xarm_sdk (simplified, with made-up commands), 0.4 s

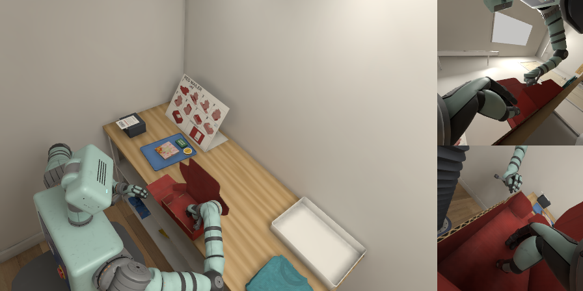R 468 -35 815, 0 0 -100, -4 100 0, 31, tips 12 17 105, 18 60 105, 3 61 105. L 351 195 826, 54 -78 -33, -16 29 -94, 4, tips 12 -31 105, 17 -48 105, 4 -48 105. Base. Camera 4 -562 2012, 52 48 -70, 75 -65 11
right.set_servo_cartesian([467.8, -34.7, 815.1, 179.9, 0.2, -177.5])
right.set_gripper_position(328)
right.move_thumb(12.5, 16.6, 104.5)
right.move_index(17.5, 60.1, 105.4)
right.move_middle(3.1, 60.5, 105.4)
left.set_servo_cartesian([351.2, 195.1, 826.0, -109.3, 1.6, -145.9])
left.set_gripper_position(47)
left.move_thumb(12.3, -30.7, 104.6)
left.move_index(17.4, -47.9, 105.2)
left.move_middle(3.8, -47.6, 105.5)
base.move(0.0, 0.0, 0.0)

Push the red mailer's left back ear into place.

right.set_servo_cartesian([467.9, -36.1, 806.6, 180.1, 0.1, -177.6])
right.set_gripper_position(316)
right.move_thumb(12.5, 20.2, 104.5)
right.move_index(17.8, 62.0, 105.3)
right.move_middle(2.8, 61.1, 106.0)
left.set_servo_cartesian([433.8, 195.2, 862.1, -118.3, 2.0, -163.1])
left.set_gripper_position(50)
left.move_thumb(12.2, -30.4, 104.7)
left.move_index(17.7, -48.5, 105.9)
left.move_middle(3.9, -48.2, 105.8)
base.move(-0.1, 0.0, 0.0)
